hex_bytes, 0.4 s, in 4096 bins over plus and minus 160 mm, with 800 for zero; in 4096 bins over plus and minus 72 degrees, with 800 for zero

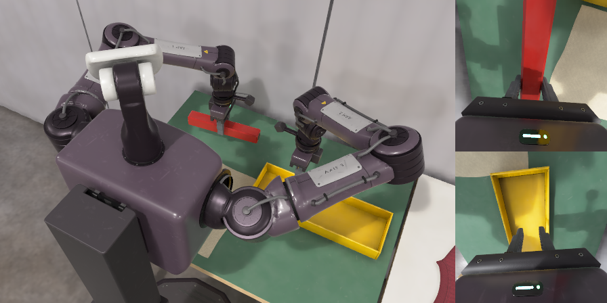R 222 1021 767, 0 100 0, 47 0 88, 32. L -10 1065 989, 0 100 0, -36 1 -93, 40. Base. Camera 1162, 0 77 64, 100 0 0

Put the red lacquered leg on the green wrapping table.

7FB7FC7FD800800800B4EA95B2D8047FC7FD8ABFD6800800800
